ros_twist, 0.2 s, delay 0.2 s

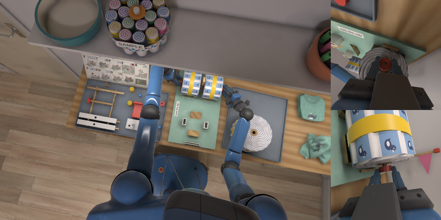R 678 -161 96, 74 51 -44, 52 0 85, 34. L 678 127 95, -14 -59 -80, 98 1 -18, 34. Base. Camera 209 128 1312, 22 4 -98, 18 -98 0

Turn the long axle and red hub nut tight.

right_twist: {linear: {x: 0.005, y: 0.001, z: -0.001}, angular: {x: 0.00, y: 0.55, z: 0.04}}
right_gripper: {position: 0.029}
left_twist: {linear: {x: 0.000, y: -0.002, z: 0.001}, angular: {x: 0.02, y: -0.77, z: 0.00}}
left_gripper: {position: 0.029}
cmd_vel: {linear: {x: 0.000, y: 0.000}, angular: {z: 0.00}}
